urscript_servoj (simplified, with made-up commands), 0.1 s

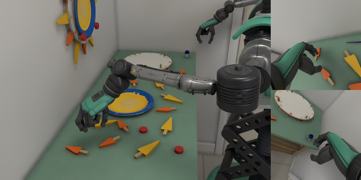R joints 67 117 -66 128 90 -39 12, 399 -424 102, 0 0 -100, 100 9 0, 34, tips 15 22 124, 24 72 126, 7 71 125, -10 40 66, -21 39 60. L joints 88 92 -83 106 54 -65 73, 505 522 81, 8 -3 -100, -67 -74 -3, 43, tips 15 -18 124, 23 -75 126, 6 -76 125, -10 -40 66, -22 -39 60. Torso joints 191. Base. Camera 18 1131 603, 42 -78 -46, -89 -46 -3
right: servoj([1.1651, 2.0499, -1.1477, 2.2420, 1.5694, -0.6805, 0.2170])
right: rq_move(164)
right: set_thumb([0.015, 0.022, 0.124])
right: set_index([0.024, 0.072, 0.126])
right: set_middle([0.007, 0.071, 0.125])
right: set_ring([-0.010, 0.040, 0.066])
right: set_little([-0.021, 0.039, 0.060])
left: servoj([1.5419, 1.6025, -1.4493, 1.8521, 0.9355, -1.1345, 1.2825])
left: rq_move(141)
left: set_thumb([0.015, -0.018, 0.124])
left: set_index([0.023, -0.075, 0.126])
left: set_middle([0.006, -0.076, 0.125])
left: set_ring([-0.010, -0.040, 0.066])
left: set_little([-0.022, -0.039, 0.060])
set_torso([0.191])
set_base([0.000, 0.000, 0.0000])

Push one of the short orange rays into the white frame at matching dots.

right: rq_move(165)
right: set_index([0.023, 0.072, 0.125])
right: set_ring([-0.010, 0.040, 0.065])
right: set_little([-0.021, 0.039, 0.059])
left: servoj([1.5307, 1.6642, -1.4435, 1.8435, 1.0437, -1.0076, 1.0338])
left: rq_move(142)
left: set_thumb([0.015, -0.018, 0.125])
left: set_index([0.023, -0.075, 0.125])
left: set_little([-0.021, -0.039, 0.060])
